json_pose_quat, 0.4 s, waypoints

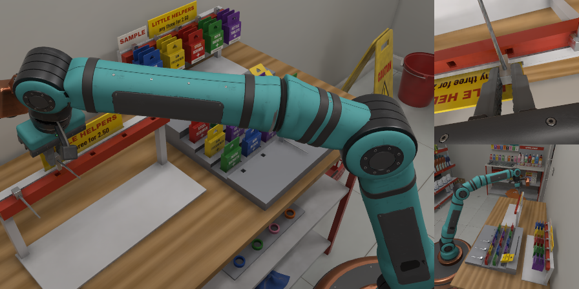R 847 273 245, 28 -11 -95, 34 94 0, 13. Camera 313 716 854, 28 -68 -68, -91 -40 2
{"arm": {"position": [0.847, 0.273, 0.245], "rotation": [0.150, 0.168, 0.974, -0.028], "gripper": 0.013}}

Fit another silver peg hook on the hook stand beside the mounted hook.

{"arm": {"position": [0.852, 0.279, 0.246], "rotation": [0.151, 0.169, 0.974, -0.027], "gripper": 0.000}}
